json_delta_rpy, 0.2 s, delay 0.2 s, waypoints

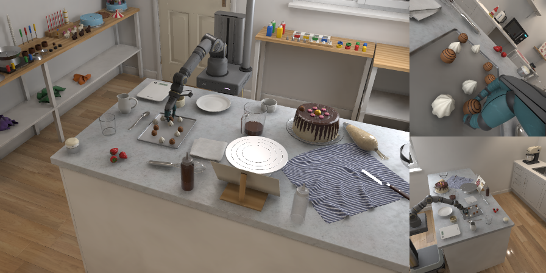R 682 -28 20, 0 0 -100, 98 -22 0, 14, tips 13 21 105, 12 58 106, 5 36 62. Base. Camera 2301 829 1162, -76 -31 -57, -38 92 1

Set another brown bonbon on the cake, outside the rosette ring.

{"arm": {"position": {"x": 0.0, "y": 0.0, "z": 0.5}, "rotation": {"roll": 0.0, "pitch": 0.5, "yaw": 0.2}, "grip": 0.00, "thumb": {"thumb_x": 0.0, "thumb_y": 8.0, "thumb_z": -2.0}, "index": {"index_x": 1.2, "index_y": -8.0, "index_z": -2.1}, "middle": {"middle_x": 0.0, "middle_y": 0.0, "middle_z": -2.0}}, "base": {"forward": 0.1, "left": -0.6, "turn_left": 0.0}}
